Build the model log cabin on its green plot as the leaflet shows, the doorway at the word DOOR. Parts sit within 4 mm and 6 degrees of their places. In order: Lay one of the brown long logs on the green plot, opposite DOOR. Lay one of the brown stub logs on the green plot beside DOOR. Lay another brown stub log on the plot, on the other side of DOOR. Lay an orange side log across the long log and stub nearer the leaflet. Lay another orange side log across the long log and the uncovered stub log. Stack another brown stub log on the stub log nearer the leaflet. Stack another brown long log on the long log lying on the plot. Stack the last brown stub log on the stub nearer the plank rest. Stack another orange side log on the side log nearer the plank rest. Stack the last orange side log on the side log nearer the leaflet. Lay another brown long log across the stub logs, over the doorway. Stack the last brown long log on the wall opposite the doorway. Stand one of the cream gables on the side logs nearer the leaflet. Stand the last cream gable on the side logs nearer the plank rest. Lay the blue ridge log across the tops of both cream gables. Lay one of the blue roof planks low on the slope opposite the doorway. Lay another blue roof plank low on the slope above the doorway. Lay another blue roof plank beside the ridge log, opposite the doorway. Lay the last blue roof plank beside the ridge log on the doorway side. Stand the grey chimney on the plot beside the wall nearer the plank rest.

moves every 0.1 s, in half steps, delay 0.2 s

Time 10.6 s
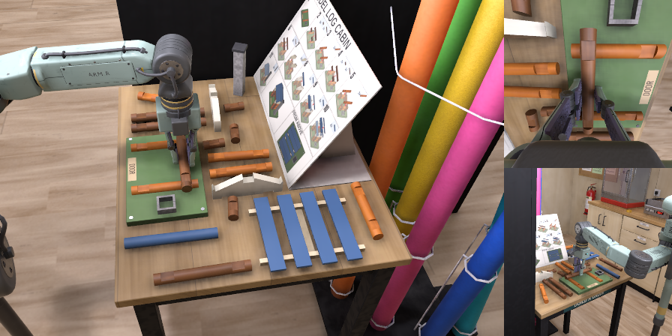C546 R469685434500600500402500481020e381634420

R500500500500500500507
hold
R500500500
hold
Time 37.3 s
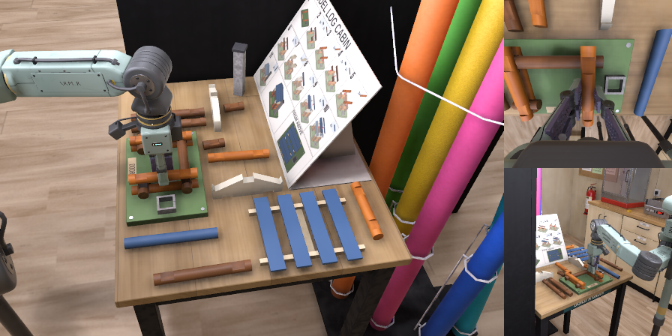C546 R461680416499600500519500402020e372632417

R500510500
R500504500500500500510
R500502500500500500507
hold
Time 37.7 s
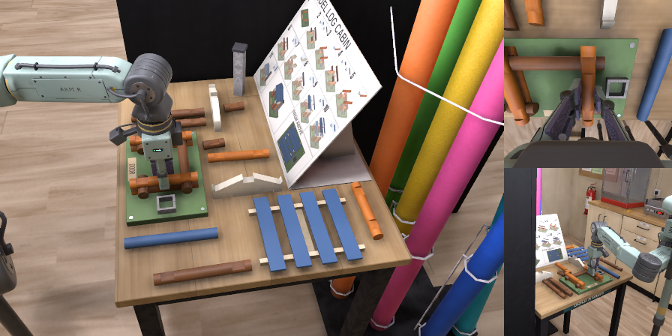C546 R461683416500600501519501402020e372634417

hold
hold
hold
R500484500
R502464501
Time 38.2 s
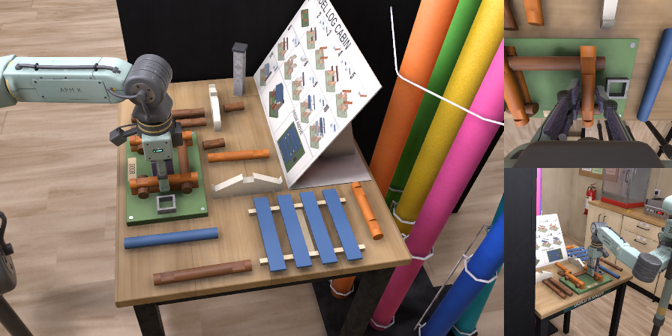C546 R461684416500600501519501402027e372634417

R510446514498498500500
R519440528498496499503e521452501
R531454548496496499500e530454505
R542468570496496499500e542474512
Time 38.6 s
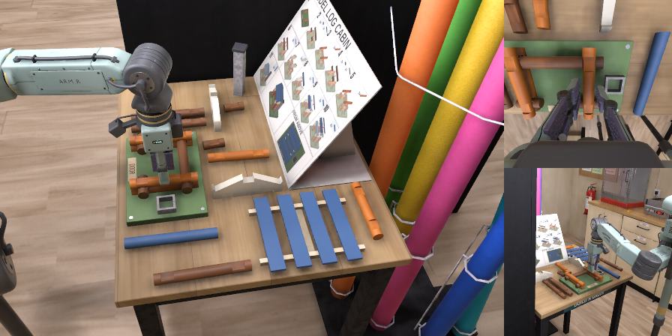C546 R462677417500600501520501402027e373631417

R549492579496496499500e556498519
R551508582496496499500e561506520
R551518582496496499500
R551526582498496499500
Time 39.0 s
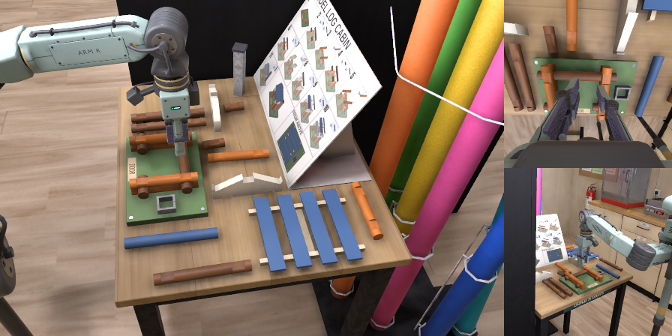C546 R470670431500600497523497403030e382625420

R545538573498496499500
R541548564498496499500
R527548541e531522507
R515542519501498498500e511516503
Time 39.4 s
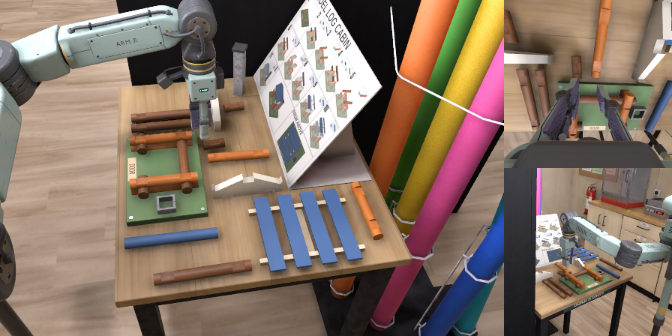C546 R480673446501600494525494403030e396629424

R503524505
R500510500
hold
hold
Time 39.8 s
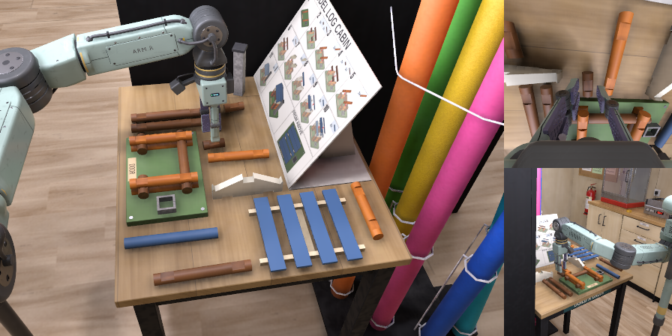C546 R485682453502600492527492404030e400632425

R500516500
R502530500
R501534498
R501528498
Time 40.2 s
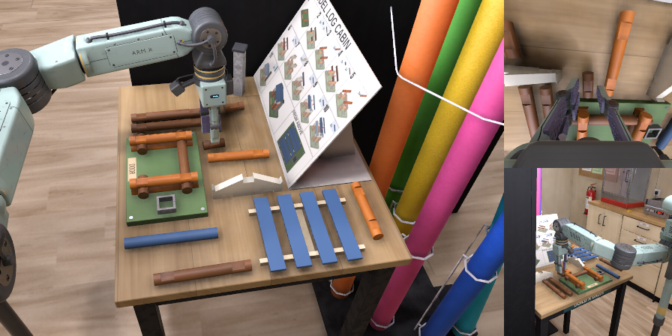C546 R485684453502600493527493404030e400633425

R500518498
hold
R500500500
hold
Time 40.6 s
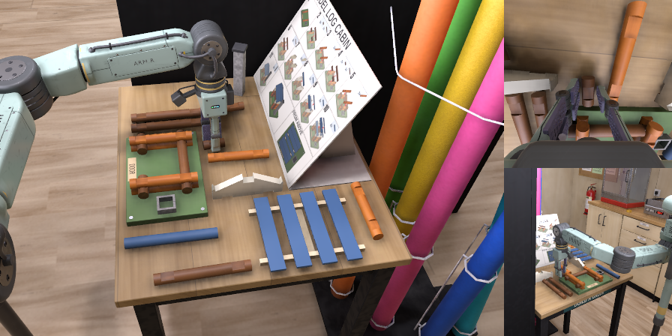C546 R485690453502600493527493404030e399637425

R500500500500500500470
hold
hold
hold
hold
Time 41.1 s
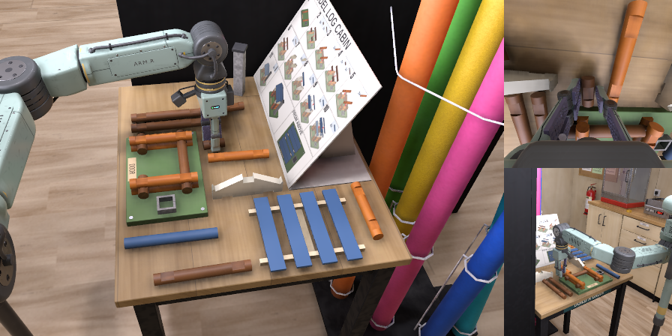C546 R485690453502600493527493404023e399637425

hold
hold
hold
hold
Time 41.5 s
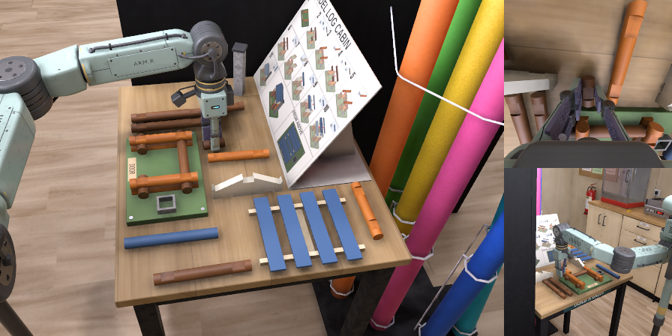C546 R485690453502600493527493404021e399637425

Re502510501
Re504526501
Re507536502
R500490502
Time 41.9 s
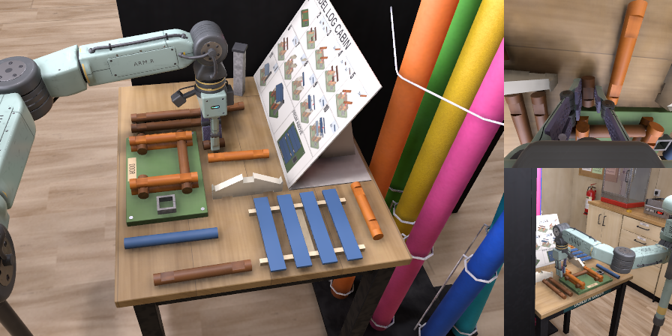C546 R485690453502600493527493404020e399637425

R500472502
R495450503500490502500
R490424502500474502500e502478500
R473422500500458502500
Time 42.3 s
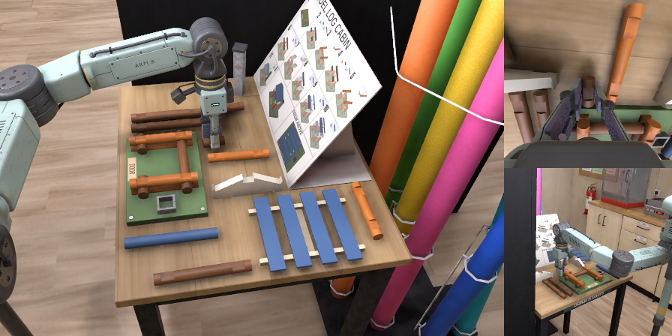C546 R485687453502600493527492404020e400641425

R451438496501446504500
R436454491501440504500
R431468488500440502500
R431478486500440502500e430488483
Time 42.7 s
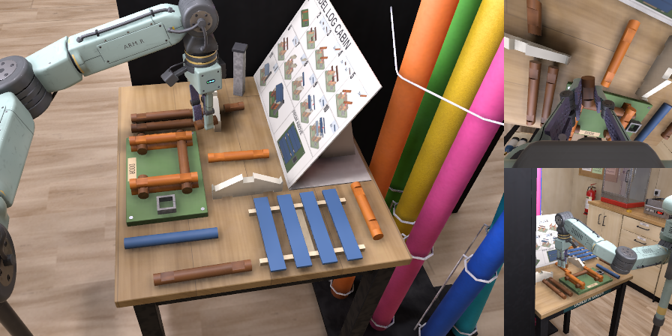C546 R479672453502600495553494415020e397636424

R435482487500440502500
R433480488500440502500
R433480488499440502500
R435484487500442502500e440488474
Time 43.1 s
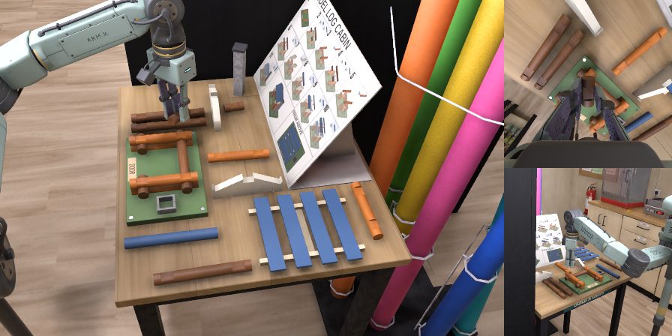C546 R466667450503600497581496442020e382634421

R435492487500444502500e437492470
R444514489500448500500e449522478
R461536493500456500500e468552487
R483532496500476500500
